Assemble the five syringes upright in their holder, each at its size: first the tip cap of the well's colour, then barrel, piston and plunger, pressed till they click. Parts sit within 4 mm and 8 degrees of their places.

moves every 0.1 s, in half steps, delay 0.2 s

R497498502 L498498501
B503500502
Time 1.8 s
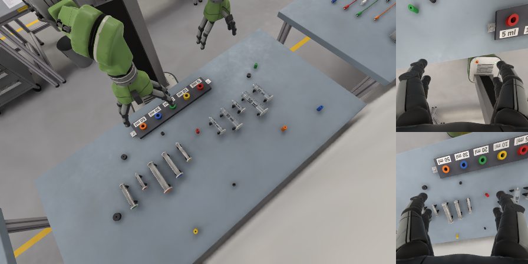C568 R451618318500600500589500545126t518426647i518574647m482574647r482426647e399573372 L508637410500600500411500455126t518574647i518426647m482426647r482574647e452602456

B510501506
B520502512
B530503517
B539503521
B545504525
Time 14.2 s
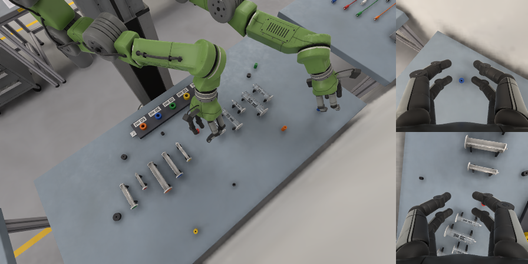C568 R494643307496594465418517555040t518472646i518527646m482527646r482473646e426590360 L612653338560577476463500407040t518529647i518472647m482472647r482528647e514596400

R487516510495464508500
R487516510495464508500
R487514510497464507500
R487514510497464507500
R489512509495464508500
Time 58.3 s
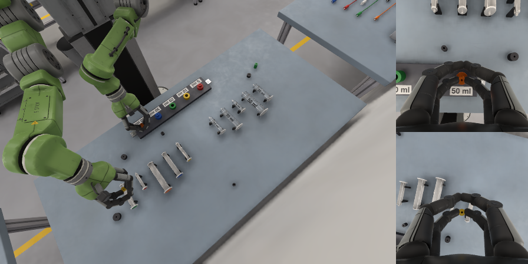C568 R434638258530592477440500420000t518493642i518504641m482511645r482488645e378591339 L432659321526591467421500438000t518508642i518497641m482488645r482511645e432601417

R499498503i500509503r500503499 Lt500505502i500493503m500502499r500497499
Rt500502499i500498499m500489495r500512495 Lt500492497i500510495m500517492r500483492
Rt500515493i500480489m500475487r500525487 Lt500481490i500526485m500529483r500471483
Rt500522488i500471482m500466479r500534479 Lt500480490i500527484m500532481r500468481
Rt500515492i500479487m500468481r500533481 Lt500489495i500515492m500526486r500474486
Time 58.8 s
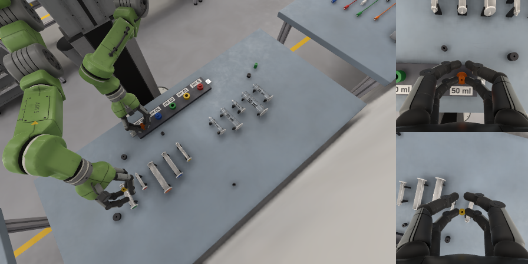C568 R434638258530592477440500420003t518490644i518509643m482512646r482488646e378591339 L432659321526591467421500438000t518509643i518495642m482488645r482512645e432601418

Rt500508496i500489494m500476488r500524488 Lt500496498i500506497m500517492r500483492
Rt500501500i500498500m500486494r500515494 Lt500503501i500496502m500508497r500492497
Rt500494502i500508503m500495498r500505498 Lt500508503i500489504m500501500r500499500
Rt500492503i500510504m500498499r500503499 Li500490504m500501500r500499500
Rt500495501i500507502m500496498r500504498 Lt500498499i500502499m500510496r500490496
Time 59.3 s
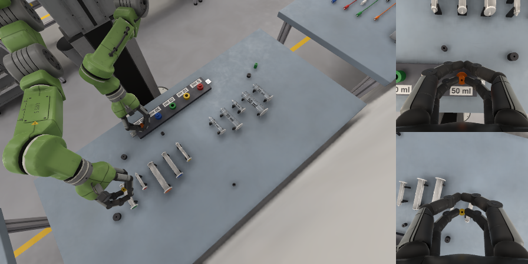C568 R434638258530592477440500420000t518493643i518505642m482511646r482488646e378591339 L432659321526591467421500438000t518509643i518496641m482488645r482512645e432601418

Rt500508496i500489494m500481491r500519491 Lt500485493i500520490m500523488r500477488
Rt500520490i500473485m500469482r500531482 Lt500478489i500529482m500532481r500468481
Rt500520490i500472484m500467480r500533480 Lt500485492i500521487m500530482r500470482
Rt500511495i500484492m500472485r500528485 Lt500493496i500511494m500522489r500478489
Rt500504498i500494497m500481491r500519491 Lt500500499i500502500m500512495r500488495
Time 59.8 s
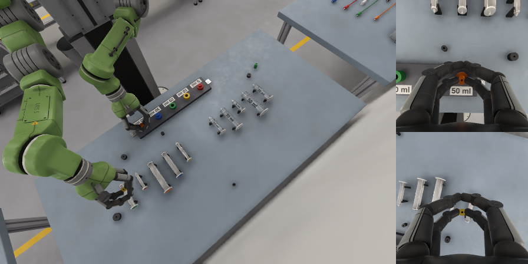C568 R434638258530592477440500420000t518494642i518504640m482511645r482488645e378591339 L432659321526591467421500438000t518507642i518497641m482489645r482511645e432601418

Rt500497501i500503502m500490497r500510496 Lt500507503i500492504m500503500r500497500
Rt500492503i500510505m500498500r500502500 Lt500508503i500490504m500501500r500499500
Ri500509504r500503499 Lt500505502i500493503m500503499r500497499
Rt500502499i500498499m500488495r500512495 Lt500492496i500511494m500517492r500483492
Rt500515493i500480489m500475487r500525487 Lt500480491i500526485m500529484r500471484
Rt500522488i500471482m500466479r500534479 Lt500480490i500527483m500532481r500468481
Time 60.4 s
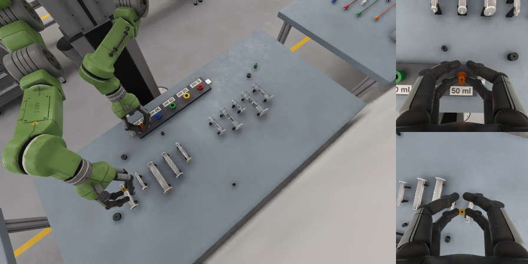C568 R434638258530592477440500420009t518487645i518511645m482513646r482487646e378591339 L432659321526591467421500438010t518515645i518489645m482487646r482513646e432601418

Rt500515492i500479487m500468480r500532481 Lt500489495i500515492m500526486r500474486
Rt500508496i500489494m500476487r500524488 Lt500496498i500506497m500517492r500483492
Rt500501500i500498500m500485494r500514494 Lt500503501i500496502m500508497r500492497
Rt500494502i500508503m500495498r500505498 Lt500508503i500489505m500501500r500499500
Rt500492503i500510504m500498499r500503499 Li500490504m500501500r500499500
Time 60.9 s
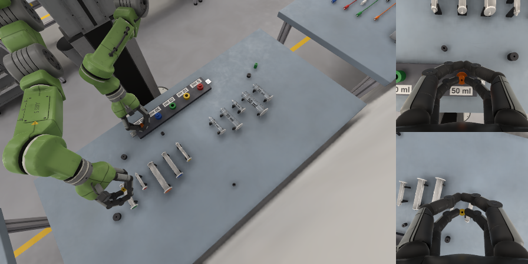C568 R434638258530592477440500420000t518493642i518504641m482511645r482489645e378591339 L432659321526591467421500438000t518508642i518497641m482489645r482511645e432601418

Rt500495501i500507502m500496498r500505498 Lt500499499i500502499m500510496r500490496
Rt500508496i500489494m500481491r500518491 Lt500485493i500520489m500523488r500477488
Rt500520490i500473485m500469483r500530483 Lt500478489i500530482m500532481r500468481
Rt500520490i500473484m500466480r500533480 Lt500485492i500521487m500530482r500469482
Rt500511495i500484492m500472485r500528485 Lt500493496i500511494m500522489r500478489
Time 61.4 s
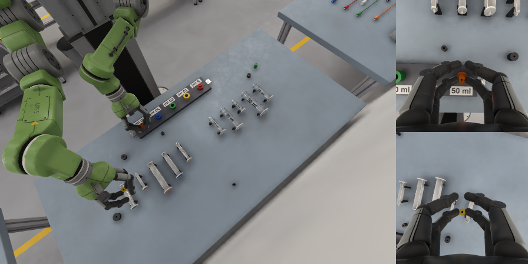C568 R434638258530592477440500420005t518489643i518510643m482512646r482488645e378591339 L432659321526591467421500438000t518509642i518495641m482488645r482512645e432601418

Rt500504498i500493497m500481491r500519491 Lt500500499i500501500m500513495r500488495
Rt500497501i500503502m500491496r500510496 Lt500507503i500492504m500503499r500497499
Rt500492503i500510505m500498500r500503500 Lt500508503i500489505m500501500r500499500
Ri500509504 Lt500506502i500491503
Rt500500501i500501500m500491497r500509497 Lt500503501i500494502m500500499r500500499
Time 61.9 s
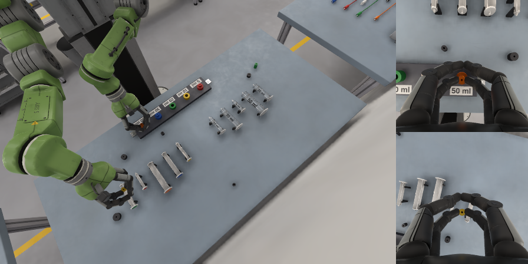C568 R434638258530592477440500420000t518492643i518505641m482512646r482488645e378591339 L432659321526591467421500438000t518510643i518495642m482488645r482512645e432601418

Rt500513495i500483491m500477489r500523489 Lt500506501i500492501m500494500r500506500
Rt500522488i500470482m500466479r500534479 Lt500511502i500486502m500488501r500512501
Rt500518490i500476485 Lt500512501i500486501m500486501r500514501
Rt500510495i500487493m500474486r500525486 Lr500510501
Rt500503498i500496498m500483492r500516492 Lt500503500
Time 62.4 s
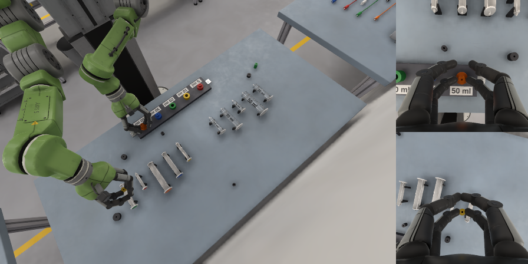C568 R434638258530592477440500420000t518493643i518504641m482512646r482489646e378591339 L432659321526591467421500438025t518521646i518481646m482482646r482518646e432601418

Rt500496502i500506503m500493498r500506498
Rt500493502i500510504m500497499r500502499
Rt500494502r500503499 L499498503t500499500i500501500
Rt500505498i500493497m500484493r500516493
Rt500517491i500476487m500472484r500529484
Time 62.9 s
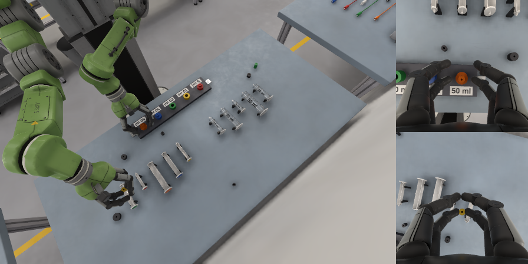C568 R434638258530592477440500420003t518490644i518508643m482512646r482487646e378591339 L432659321526591467421500438042t518529646i518471647m482472646r482528647e432601418

Rt500521488i500471482m500467479r500534479
Rt500513493i500482489m500470482r500530483 L507488503
Rt500506498i500491496m500479490r500521490 L519472505
Rt500499501i500501501m500489496r500512496 L545462505
Rt500492503i500510505m500498500r500503500 L578466509
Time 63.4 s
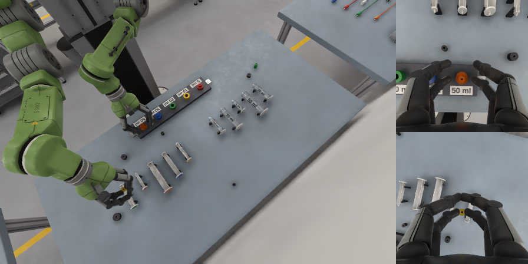C568 R434638258530592477440500420000t518494642i518504641m482511645r482488645e378591339 L432658321526591467421500438040t518528646i518472647m482472646r482528647e432600418

R507498515i500509504r500503499 L600470509
R516498537t500499500i500501500m500491496r500509496 L609474513499496498500
R526498562t500513494i500483491m500477488r500523488 L608478519499490498500
R537498583t500522489i500471482m500466479r500534480 L604482525499482498500
R542500596i500476485 L604486532501476497500
